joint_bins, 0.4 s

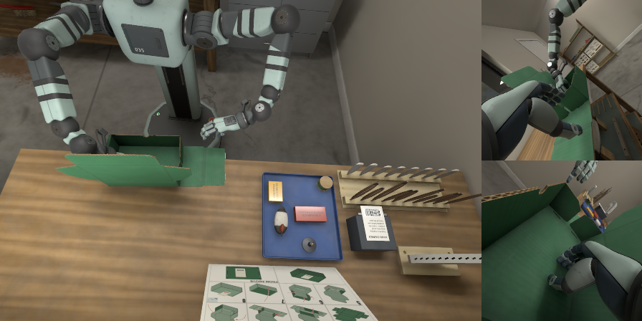R joints 116 -1 19 70 -26 -37 -62, 551 18 834, 0 1 -100, 3 100 1, 27, tips 14 23 103, 17 62 105, 4 64 104, -10 66 102. L joints 165 61 -25 113 -29 -43 -95, 407 276 903, 20 -49 -85, -32 79 -53, 58, tips 12 -4 105, 18 -75 106, 3 -75 105, -10 -75 102. Torso joints 630. Base. Camera 857 367 1687, -41 3 -91, -9 99 7

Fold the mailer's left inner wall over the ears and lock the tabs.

127 128 128 127 128 128 128 122 128 128 128 128 128 128 128 128 128 128 128 128 94 169 95 82 40 113 145 184 128 128 128 128 128 128 128 128 128 128 128 128 126 128 128 128
